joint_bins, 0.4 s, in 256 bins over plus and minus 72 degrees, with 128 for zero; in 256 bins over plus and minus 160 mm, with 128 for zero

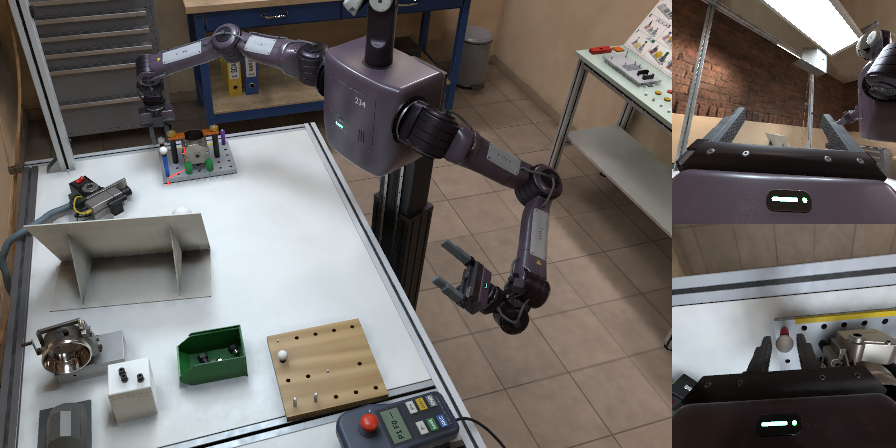R joints 85 75 -119 40 -65 25 -5, 344 -723 76, 0 0 -100, -92 40 0, 35. L joints 121 140 -131 96 -43 101 -148, 250 443 319, 45 -69 57, -84 -55 0, 110. Torso joints 853. Base. Camera 1100 1026 1282, -51 -56 -65, -76 65 3

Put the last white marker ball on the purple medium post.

151 143 137 149 112 103 127 82 128 128 128 128 128 128 128 255 128 128 128 128
